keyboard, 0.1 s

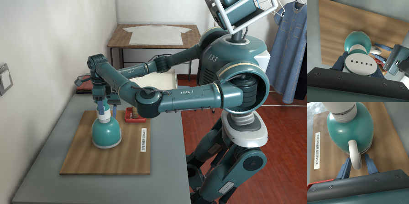R -216 733 1051, 0 79 -62, -100 0 0, 40. L -217 606 956, 0 100 1, 0 -1 100, 57. Base. Camera 794, 0 52 86, 100 0 0

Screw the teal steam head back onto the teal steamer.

R> f1 L> x10
